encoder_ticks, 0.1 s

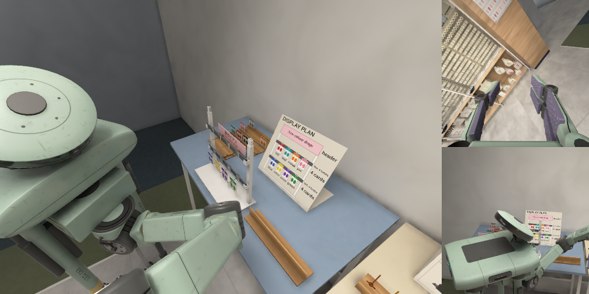R joints -19 107 46 90 24 79 83, 443 -332 442, -63 -65 -42, -25 69 -68, 59. Torso joints 600. Base. Camera 698 -163 747, -39 70 -60, 90 44 -7
1827,3269,2573,3077,2317,2950,2992,59,600,0,0,2048

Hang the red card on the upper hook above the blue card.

1826,3270,2572,3078,2317,2949,2991,59,600,-28,5,2100
